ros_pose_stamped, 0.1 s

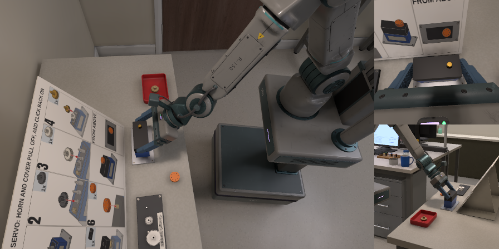R 610 225 72, 71 14 -69, 20 -98 0, 89. Camera 512 528 688, -5 -50 -87, -99 -5 9
pose: {position: {x: 0.6105, y: 0.2247, z: 0.0718}, orientation: {x: -0.915, y: -0.094, z: -0.390, w: 0.039}}
gripper: {position: 0.0893}

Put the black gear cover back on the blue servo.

pose: {position: {x: 0.6105, y: 0.2248, z: 0.0637}, orientation: {x: -0.916, y: -0.094, z: -0.389, w: 0.039}}
gripper: {position: 0.0793}
